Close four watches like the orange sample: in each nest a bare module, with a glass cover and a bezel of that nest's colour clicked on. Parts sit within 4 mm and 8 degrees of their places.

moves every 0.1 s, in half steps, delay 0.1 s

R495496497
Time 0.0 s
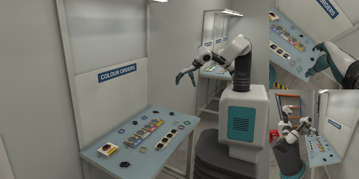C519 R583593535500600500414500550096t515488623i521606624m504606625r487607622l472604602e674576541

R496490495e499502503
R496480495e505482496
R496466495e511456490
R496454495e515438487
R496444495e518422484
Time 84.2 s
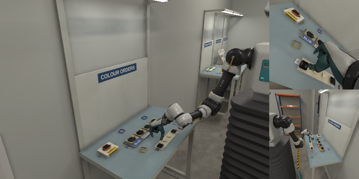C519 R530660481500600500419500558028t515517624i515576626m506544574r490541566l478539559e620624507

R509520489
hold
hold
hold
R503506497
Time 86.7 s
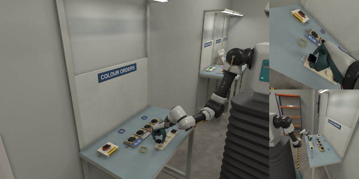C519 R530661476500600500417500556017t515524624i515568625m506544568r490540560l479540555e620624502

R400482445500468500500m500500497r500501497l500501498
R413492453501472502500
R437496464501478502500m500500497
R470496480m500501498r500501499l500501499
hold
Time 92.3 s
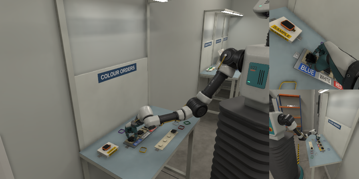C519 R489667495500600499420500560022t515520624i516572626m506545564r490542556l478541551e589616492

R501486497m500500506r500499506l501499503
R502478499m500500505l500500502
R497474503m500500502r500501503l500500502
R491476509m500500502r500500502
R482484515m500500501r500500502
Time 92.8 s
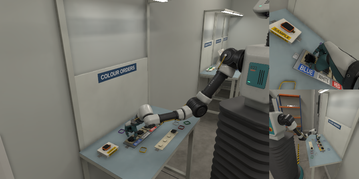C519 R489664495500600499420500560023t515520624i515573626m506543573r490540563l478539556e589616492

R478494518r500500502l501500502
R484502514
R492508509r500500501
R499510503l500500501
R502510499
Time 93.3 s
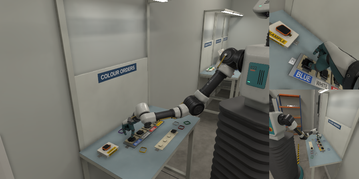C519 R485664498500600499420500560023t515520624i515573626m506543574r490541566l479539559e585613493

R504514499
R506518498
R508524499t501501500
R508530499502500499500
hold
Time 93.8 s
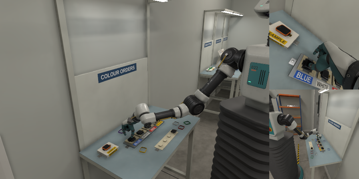C519 R484665498499600499420500559023t514520624i515573626m506543574r490540566l479539559e584613493

hold
Rt501501501
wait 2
R506520500t502502501
R506510500
R504502499
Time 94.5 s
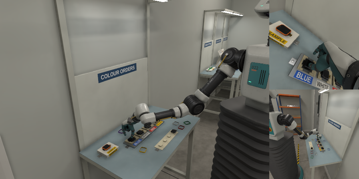C519 R484665498500600498419501559023t515520624i515573626m506543574r490540566l479539559e584612493

R504492499t501498501i500503500
R513478500
R527464504t500497500
R563464511
R597474520t499499499
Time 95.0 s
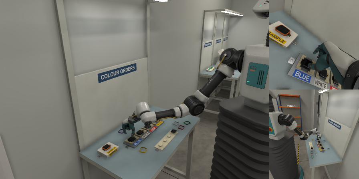C519 R486662499500600500420500559026t516518625i515576626m506543574r490540566l479539559e587614495

R621486527
R627492527
R632498528
R632498528
R630498529
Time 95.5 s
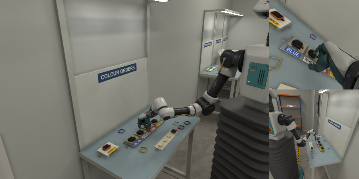C519 R514659505499600500420499559027t515517624i515576626m506543574r490540566l479539559e612623511

R629498527
R629500527
R629502527
R620506525
R604512522
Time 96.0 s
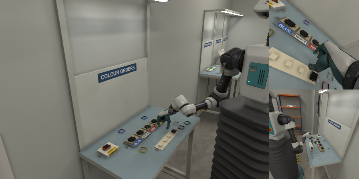C519 R546659513499600500420499559027t515517624i515576626m506543574r490540566l479539559e640618531

R570522513
R537530504
R513522500
hold
hold
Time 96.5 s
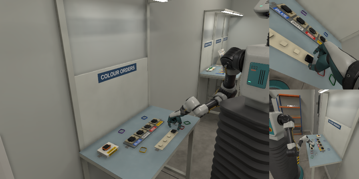C519 R562664517499600500420500559027t515517624i515576626m506543574r490540566l479539559e656611536

hold
hold
hold
R499500496
R496500495
R496500495
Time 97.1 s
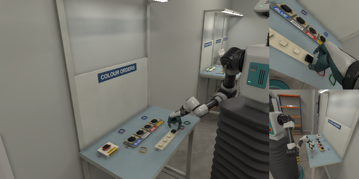C519 R562664517500600500420500559027t515517624i515576626m506543574r490540566l479539559e656611536

hold
hold
hold
R499508496
R498516494
R498520494
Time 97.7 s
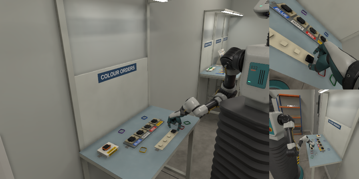C519 R562665516500600500420500559027t515517624i515576626m506543574r490540566l479539559e656612535

R499518496
R499512498
R499508498t500505500i500494500
hold
Rt500505500i500494500
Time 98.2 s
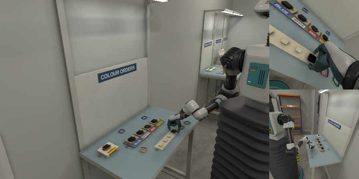C519 R562670516500600500420500559026t515518624i515575626m506543574r490540566l479539559e656613532

Rt500504500i500494500
Rt500504500i500494500
Rt500504500i500494500
Rt500503499i500496499
Rt500507498i501492497m500500498r500500497l500501498
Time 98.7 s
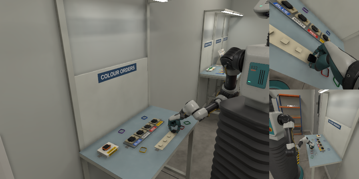C519 R562670516500600500420500559018t515523625i515568626m506543574r490540566l479539559e656613532

Rt500509498i501491497m500500497l501500497
R499494498t500510498i501490498m500500497r500500497
R499484498t501510498i501491498m500500497r500500497l501501498
R497468499m500500497r500500497l501501498
R492454501m500500497l500500498
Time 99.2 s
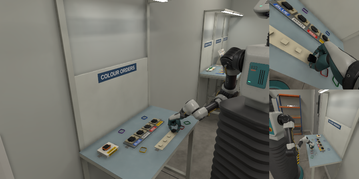C519 R562668516499600500420500559017t515523624i515567625m506543570r490540562l479540556e656613533

R463452510m500500497r500500497l500500498
R431460521
R401474533m500500497r500501497l500501498
R387486540
R379492540
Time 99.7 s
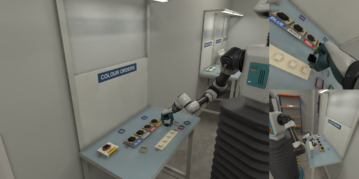C519 R547659521500600500420500559017t515523624i515567625m507543566r490541558l479540553e641608544

R380496540m500501498r500501498l500501498
R392500536
R405504532
R437514519m500501499r499501499
R467522509
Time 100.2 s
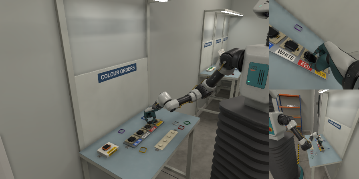C519 R520660531500600500420500560017t515523624i515567625m507544563r490542556l478542551e618608543

R490518501
hold
R501498497500498500500
hold
hold
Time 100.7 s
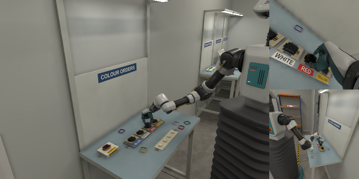C519 R517663532500600499419500559018t515523624i515567625m507545563r490542556l478542551e616611539

hold
hold
hold
R502496499
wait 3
R500504500
R500512500
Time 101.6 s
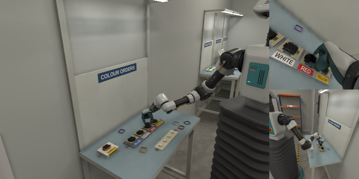C519 R517663532500600499419500559018t515523624i515567625m507545563r490542556l478542551e616610540

R499516498
R499514496
R499510498
R499506498t500507499i501493499
R501502497t500502500i500498500
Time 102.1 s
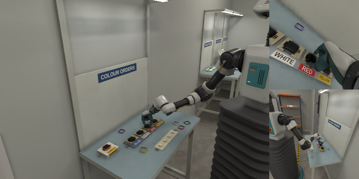C519 R517667532500600499419501559018t515523624i515567625m507545563r490542556l478542551e616612538

Rt500499500i500501500
Rt500497500i500503500
Rt500496500i500503500
hold
Rt501500500i500503500m500499503r500499502l500499502
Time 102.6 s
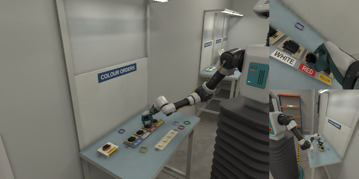C519 R517667532500600499419500559022t515521624i515570626m507545563r490542556l478542551e616612537

Rt500501500m500499506r500499503l500499503
Rm500500507r500498507l501497504
Rm500500506r500499506l501499505
R499496498m500500505
R499488498m500499504r500500502l500500503
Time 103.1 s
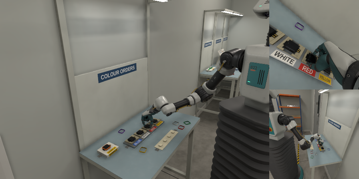C519 R517667532500600499419500559023t515520624i515573626m507544570r490540562l479539555e616612537

R500478500r500500502
R495474504r500500502l500500502
R490478508502500499500m500500501r500500502
R481486513l501500501
R477494514
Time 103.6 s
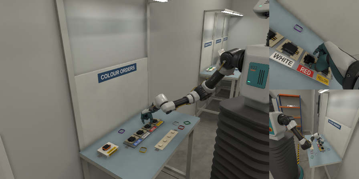C519 R516663533500600500419500559023t515520624i515573626m507543573r490540565l478539559e615610540

R481504513
R489510506
R497512503
R502510499
R504514499
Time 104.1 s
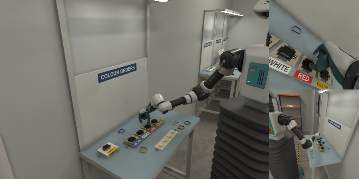C519 R512665536500600500419500559023t515520624i515573626m507543574r490540566l479539559e612610538

R504520499500500500500
R506526498
R506530498
Rt501500501
hold
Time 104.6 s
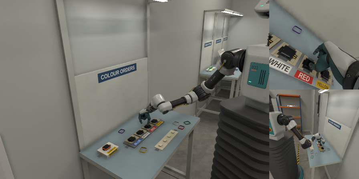C519 R512665535500600499419500558022t514521624i515573626m507543574r490540566l479539559e612611538

Rt502499502
Rt503499502
hold
R506524500
R506516500t504499501
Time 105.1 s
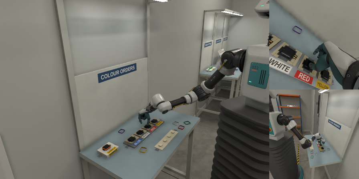C519 R512665535500600499418501558022t513521624i515573626m507543574r490540566l479539559e611611538

R504508501
R503500501
R502484499t503499500
R503464497
R503458495t499500500
